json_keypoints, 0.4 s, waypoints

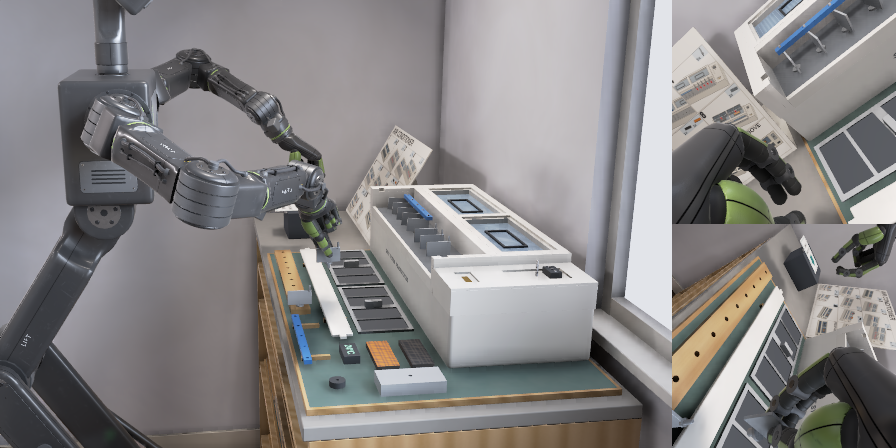R 440 -134 138, 41 9 -91, -1 100 9, 0, tips 14 42 124, 24 52 125, 7 55 125, -10 41 59, -21 40 54. L 446 258 182, 0 0 -100, -100 -1 0, 11, tips 15 -34 124, 23 -60 125, 6 -60 125, -10 -40 66, -21 -40 59. Base. Camera 196 -1763 639, 15 95 -26, 99 -16 1
{"right": {"points": [391.0, -144.6, 246.8, 440.0, -144.2, 136.7, 439.8, -124.3, 138.5], "thumb": [14.3, 42.2, 123.8], "index": [24.2, 52.1, 125.2], "middle": [6.9, 54.5, 124.7], "ring": [-10.0, 41.2, 59.2], "little": [-21.2, 40.2, 53.9]}, "left": {"points": [445.1, 258.2, 301.7, 429.9, 257.9, 181.6, 461.2, 258.0, 181.7], "thumb": [15.2, -33.7, 124.3], "index": [23.4, -59.9, 125.1], "middle": [6.5, -60.2, 125.3], "ring": [-9.6, -40.3, 66.0], "little": [-21.5, -39.5, 59.3]}, "base": [0.0, 0.0, 0.000]}

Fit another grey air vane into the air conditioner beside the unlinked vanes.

{"right": {"points": [477.1, -190.7, 280.4, 525.1, -187.2, 169.9, 524.3, -167.3, 172.1], "thumb": [22.4, 85.5, 94.6], "index": [17.9, 29.6, 113.0], "middle": [3.9, 32.7, 110.8], "ring": [-10.0, 42.3, 56.1], "little": [-21.2, 40.7, 51.9]}, "left": {"points": [444.9, 258.0, 301.7, 429.6, 257.6, 181.7, 461.1, 257.8, 181.8], "thumb": [15.3, -34.3, 123.9], "index": [23.2, -59.3, 125.5], "middle": [6.0, -59.7, 125.1], "ring": [-9.6, -40.4, 65.7], "little": [-21.5, -39.6, 59.1]}}
